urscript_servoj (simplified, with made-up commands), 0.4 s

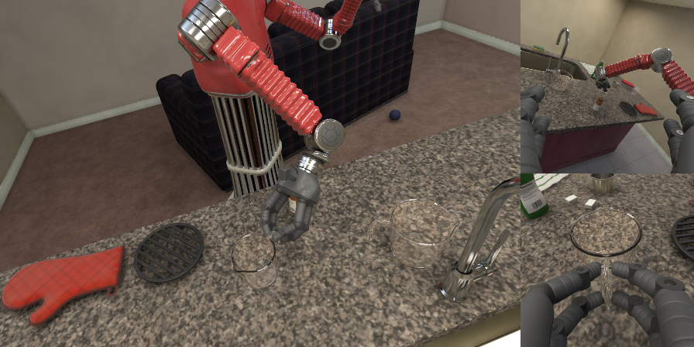R joints -52 133 6 85 -99 76 48, 425 -699 1020, -26 -76 -59, -95 32 -1, 6, tips 18 -12 145, 18 11 145, -18 11 145, -18 -11 145. L joints 47 26 -14 116 -77 69 -88, 455 40 1303, 8 -99 -7, -89 -10 44, 126, tips 18 74 147, 18 -74 147, -18 -74 147, -18 74 147. Torso joints 497. Camera 643 -1093 1574, -38 66 -64, 91 39 -15
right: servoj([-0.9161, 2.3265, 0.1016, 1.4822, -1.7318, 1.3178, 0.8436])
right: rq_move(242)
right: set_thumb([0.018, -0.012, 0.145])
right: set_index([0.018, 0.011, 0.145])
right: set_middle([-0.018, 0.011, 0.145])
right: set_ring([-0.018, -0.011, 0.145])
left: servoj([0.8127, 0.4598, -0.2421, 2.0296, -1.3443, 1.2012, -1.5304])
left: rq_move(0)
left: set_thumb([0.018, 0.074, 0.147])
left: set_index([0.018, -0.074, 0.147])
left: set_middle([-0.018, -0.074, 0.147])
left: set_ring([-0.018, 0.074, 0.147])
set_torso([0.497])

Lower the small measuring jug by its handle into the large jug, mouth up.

right: servoj([-0.6697, 2.3327, 0.0503, 1.6043, -1.7798, 1.3684, 0.7085])
right: rq_move(255)
right: set_thumb([0.018, 0.006, 0.137])
right: set_index([0.018, -0.013, 0.133])
right: set_middle([-0.018, -0.014, 0.132])
right: set_ring([-0.018, 0.014, 0.132])
left: servoj([0.8143, 0.4601, -0.2420, 2.0294, -1.3444, 1.2015, -1.5289])
